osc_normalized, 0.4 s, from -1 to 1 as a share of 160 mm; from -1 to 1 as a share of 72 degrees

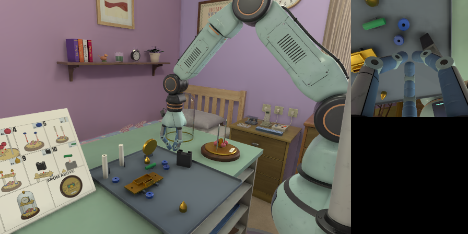R 483 104 948, 1 1 -100, -69 -73 -1, 9, tips 0 -12 147, 11 7 146, -11 6 147. Base. Camera -67 681 1298, 66 -70 -27, -72 -69 3

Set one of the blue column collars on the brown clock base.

[-0.001, -0.002, 0.002, 0.000, 0.000, 0.000, 0.99, 0.000, 0.028, -0.001, -0.022, -0.013, -0.003, 0.029, -0.017, -0.004, 0.000, 0.000, 0.000]
